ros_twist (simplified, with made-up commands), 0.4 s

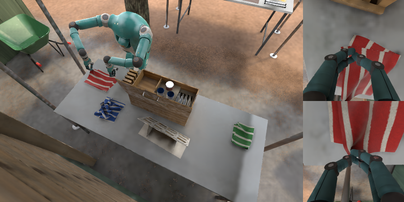R 489 -241 71, 1 0 -100, 100 10 1, 0, tips 0 -1 144, 12 1 144, -12 2 146. L 453 27 72, 0 -2 -100, 97 23 0, 0, tips 0 4 144, 12 -3 147, -12 -2 145. Base. Camera 1166 930 1382, -42 -26 -87, -48 88 -3

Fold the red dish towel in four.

right_twist: {linear: {x: 0.000, y: 0.000, z: 0.000}, angular: {x: 0.00, y: 0.00, z: 0.00}}
right_gripper: {position: 0.000}
right_thumb: {thumb_x: 0.000, thumb_y: 0.000, thumb_z: 0.000}
right_index: {index_x: 0.000, index_y: 0.000, index_z: 0.000}
right_middle: {middle_x: 0.000, middle_y: 0.000, middle_z: 0.000}
left_twist: {linear: {x: -0.017, y: -0.020, z: -0.033}, angular: {x: 0.00, y: 0.00, z: 0.00}}
left_gripper: {position: 0.007}
left_thumb: {thumb_x: 0.000, thumb_y: 0.031, thumb_z: 0.003}
left_index: {index_x: 0.000, index_y: -0.028, index_z: 0.001}
left_middle: {middle_x: 0.000, middle_y: -0.028, middle_z: 0.003}
cmd_vel: {linear: {x: 0.000, y: 0.000}, angular: {z: 0.000}}
